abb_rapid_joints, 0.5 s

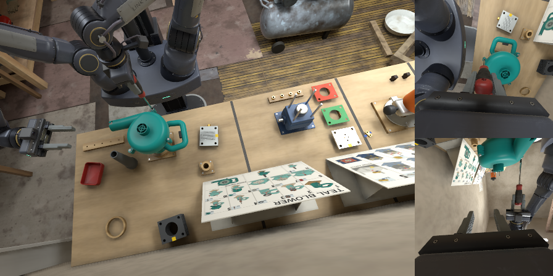R joints 52 23 27 105 54 83 -129, 405 -196 336, 18 98 -7, -98 18 -1, 45. L joints -18 15 38 102 -20 84 -24, 276 30 343, 0 1 -100, 100 9 0, 32. Torso joints 526. Base. Camera 714 242 888, -36 -3 -93, 19 98 -10
T_ROB_R: MoveAbsJ [52.4,22.5,27.2,105.4,53.8,83.4,-128.9], vmax, fine, tool0;
T_ROB_R: g_MoveTo 45.2;
T_ROB_L: MoveAbsJ [-17.5,15.1,37.6,102.3,-20.2,84.4,-23.8], vmax, fine, tool0;
T_ROB_L: g_MoveTo 31.6;
Set_torso [526.0];
Set_base [0.0,0.0,0.0];

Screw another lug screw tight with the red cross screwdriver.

T_ROB_R: MoveAbsJ [52.4,22.4,27.3,105.4,53.9,83.4,-128.7], vmax, fine, tool0;
T_ROB_L: MoveAbsJ [-9.1,16.6,47.6,102.7,-22.8,84.8,-86.2], vmax, fine, tool0;
T_ROB_L: g_MoveTo 22.1;
Set_torso [525.0];
Set_base [0.2,0.2,0.0];
